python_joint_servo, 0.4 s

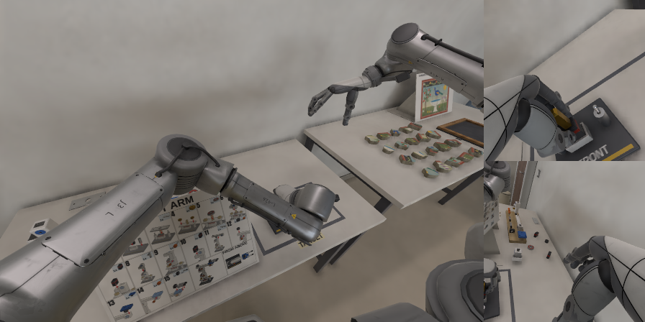R joints 67 84 -48 82 136 -78 -42, 619 -428 352, -9 25 -96, 49 85 17, 104, tips 9 -10 133, 25 112 135, 6 113 135, -11 113 131. L joints 91 -6 -100 94 52 -92 138, 476 -254 70, 5 -1 -100, -98 -20 -4, 14, tips 16 -36 134, 25 -66 135, 6 -66 135, -11 -47 60. Torso joints 670. Base. Camera 138 -21 637, 74 -15 -66, -20 -98 0
right.servo_j([1.162, 1.471, -0.843, 1.423, 2.371, -1.359, -0.734])
right.gripper.move(0.104)
right.move_thumb(0.009, -0.010, 0.133)
right.move_index(0.025, 0.112, 0.135)
right.move_middle(0.006, 0.113, 0.135)
right.move_ring(-0.011, 0.113, 0.131)
left.servo_j([1.588, -0.112, -1.738, 1.632, 0.913, -1.609, 2.410])
left.gripper.move(0.014)
left.move_thumb(0.016, -0.036, 0.134)
left.move_index(0.025, -0.066, 0.135)
left.move_middle(0.006, -0.066, 0.135)
left.move_ring(-0.011, -0.047, 0.060)
torso.move(0.670)
base.move(0.000, 0.000, 0.000)

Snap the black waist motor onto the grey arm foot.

right.move_middle(0.007, 0.113, 0.135)
left.servo_j([1.584, -0.113, -1.743, 1.628, 0.908, -1.605, 2.411])
left.gripper.move(0.000)
left.move_thumb(0.014, -0.068, 0.120)
left.move_index(0.023, -0.049, 0.129)
left.move_middle(0.006, -0.051, 0.127)
